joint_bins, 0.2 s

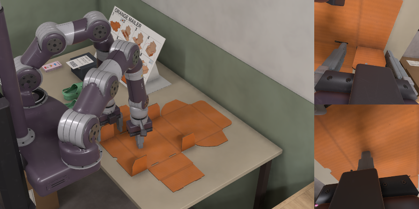R joints -28 63 6 98 0 13 -49, 409 1 15, 0 0 -100, 97 -23 0, 0. L joints -14 42 30 111 1 -4 -78, 337 119 34, 1 0 -100, -100 2 -1, 94. Torso joints 795. Base. Camera -444 -1255 1349, 48 64 -60, 80 -60 0

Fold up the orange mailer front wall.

128 129 128 127 128 128 128 0 130 119 121 132 128 141 127 255 128 128 128 128
